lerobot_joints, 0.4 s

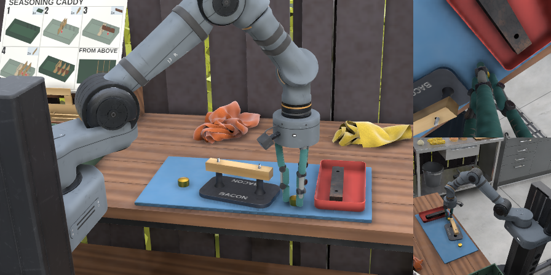R joints 34 21 46 96 -12 44 -68, 425 -411 29, -1 0 -100, 5 -100 0, 26. Torso joints 786. Camera -795 -570 674, 89 26 -37, 26 -96 -5
{"j1.pos": 33.5, "j2.pos": 20.6, "j3.pos": 46.0, "j4.pos": 96.2, "j5.pos": -11.7, "j6.pos": 44.3, "j7.pos": -68.3, "grip.pos": 20, "t1.pos": 785.6}

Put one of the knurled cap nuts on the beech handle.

{"j1.pos": 37.7, "j2.pos": 13.1, "j3.pos": 36.1, "j4.pos": 98.9, "j5.pos": -14.2, "j6.pos": 52.4, "j7.pos": -101.0, "grip.pos": 17, "t1.pos": 785.6}
